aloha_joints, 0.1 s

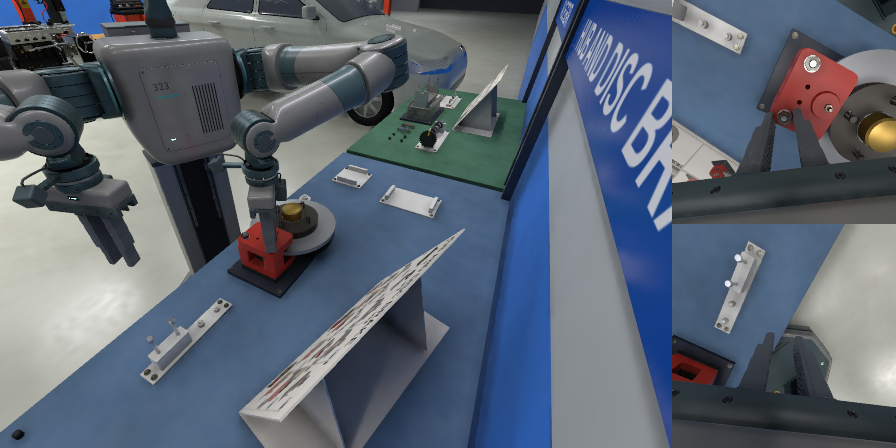R joints 100 60 -93 138 -83 90 125, 419 -271 179, 0 0 -100, -73 -68 0, 28. L joints 101 16 -104 111 -84 76 150, 503 -1 131, -1 0 -100, -84 54 0, 26. Torso joints 678. Base. Camera 1006 -225 607, -60 50 -62, 62 78 2
[1.767, 0.286, -1.812, 1.943, -1.458, 1.331, 2.627, 0.20, 1.747, 1.040, -1.624, 2.403, -1.444, 1.570, 2.185, 0.22, 0.678, 0.000, 0.000, 0.000]

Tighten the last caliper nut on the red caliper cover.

[1.767, 0.286, -1.812, 1.941, -1.456, 1.332, 2.624, 0.00, 1.747, 1.040, -1.624, 2.402, -1.444, 1.570, 2.184, 0.22, 0.678, 0.000, 0.000, 0.000]
